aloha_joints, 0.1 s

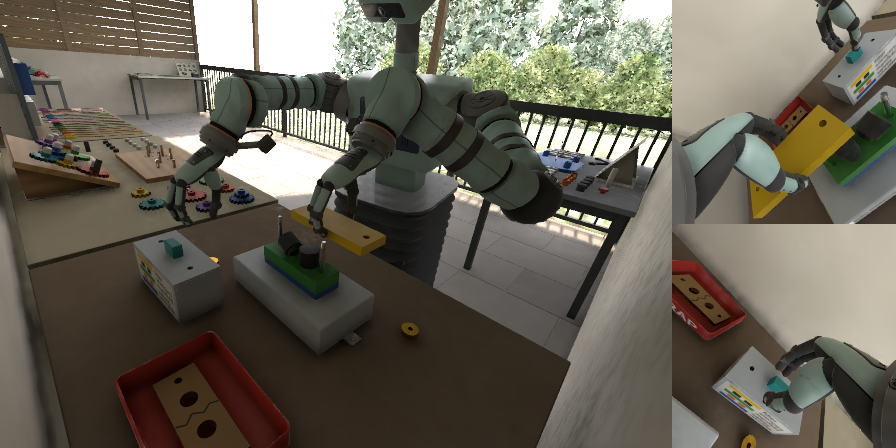R joints 97 33 -70 70 82 -93 97, 676 -56 942, 0 0 -100, 99 -17 0, 32, tips 13 17 104, 20 60 105, 5 61 105. L joints 67 46 -28 104 85 -116 80, 589 164 974, 0 0 -100, -99 14 0, 49, tips 13 -8 105, 20 -69 105, 5 -69 105. Torso joints 187. Base. Camera 947 408 1185, -74 -50 -44, -59 81 7
[1.167, 0.799, -0.497, 1.817, 1.491, -2.017, 1.391, 0.61, 0.013, -0.008, 0.105, 0.020, -0.069, 0.105, 0.005, -0.069, 0.105, 1.685, 0.576, -1.220, 1.213, 1.435, -1.617, 1.688, 0.39, 0.013, 0.017, 0.104, 0.020, 0.060, 0.105, 0.005, 0.061, 0.105, 0.187, 0.000, 0.000, 0.000]

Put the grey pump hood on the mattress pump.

[1.248, 0.724, -0.564, 1.816, 1.509, -2.089, 1.513, 0.42, 0.014, -0.025, 0.103, 0.018, -0.059, 0.104, 0.005, -0.061, 0.104, 1.655, 0.602, -1.203, 1.137, 1.406, -1.530, 1.549, 0.31, 0.013, 0.023, 0.103, 0.020, 0.057, 0.104, 0.005, 0.057, 0.104, 0.186, 0.000, 0.000, 0.000]
